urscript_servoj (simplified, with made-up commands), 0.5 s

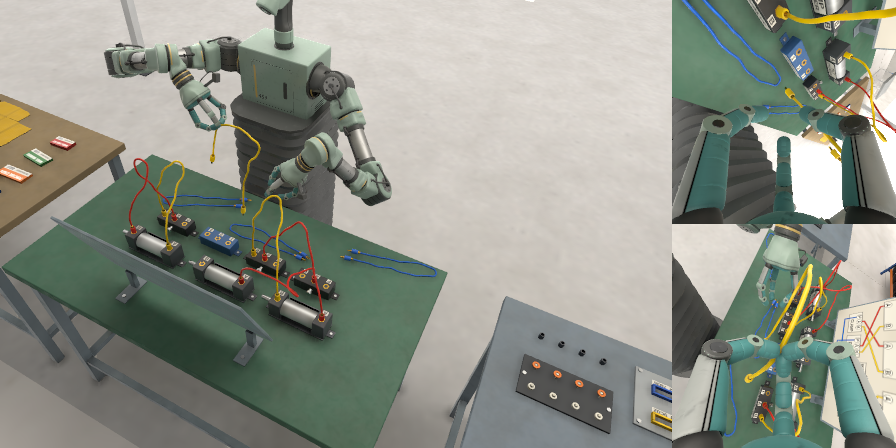R joints 96 38 -68 119 -94 77 -111, 412 3 418, 6 70 -71, 100 -9 0, 1, tips 0 -14 133, 6 3 134, -5 2 133. L joints 31 42 -10 134 127 -125 -87, 396 177 230, 21 -58 -79, 95 -7 31, 41, tips 0 29 147, 25 -14 147, -24 -14 147. Torso joints 437. Base. Camera 1335 811 1234, -64 -28 -71, -45 89 6
right: servoj([1.6734, 0.6597, -1.1812, 2.0782, -1.6462, 1.3396, -1.9442])
right: rq_move(253)
right: set_thumb([0.000, -0.014, 0.133])
right: set_index([0.006, 0.003, 0.134])
right: set_middle([-0.005, 0.002, 0.133])
left: servoj([0.5332, 0.7245, -0.1699, 2.3364, 2.2228, -2.1807, -1.5125])
left: rq_move(181)
left: set_thumb([0.000, 0.029, 0.147])
left: set_index([0.025, -0.014, 0.147])
left: set_middle([-0.024, -0.014, 0.147])
set_torso([0.437])
set_base([0.000, 0.000, 0.0000])

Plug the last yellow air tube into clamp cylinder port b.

right: rq_move(255)
right: set_thumb([0.000, -0.009, 0.130])
right: set_index([-0.001, 0.000, 0.129])
right: set_middle([0.001, 0.000, 0.128])
left: set_middle([-0.025, -0.014, 0.147])
set_base([0.000, 0.000, 0.0001])
